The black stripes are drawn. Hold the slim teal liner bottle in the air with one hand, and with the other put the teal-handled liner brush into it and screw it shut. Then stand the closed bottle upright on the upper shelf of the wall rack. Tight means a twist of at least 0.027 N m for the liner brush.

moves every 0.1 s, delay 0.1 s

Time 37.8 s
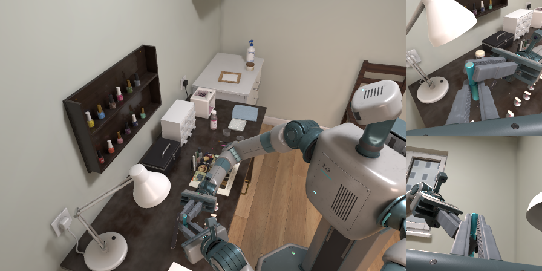C539 R486689387472453416405501531013e542735519 L484702391452548573583499555015e575702289

R502499500512500497500
R502499501517500495503
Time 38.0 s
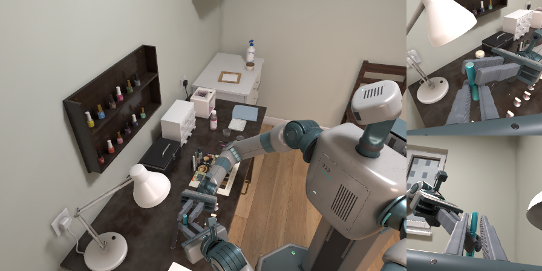C539 R486690387471457414405501532024e541733521 L484701391452548573583500555015e575702289

R502498501522500493500
R503499501526500491500
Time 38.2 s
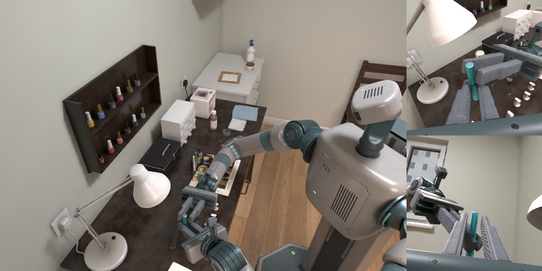C539 R486689388470468410405500532027e540729524 L484701391452548573583500555015e575702289

R503498502529500491500
R503499503529500491513e464444515 L502499499500501500500
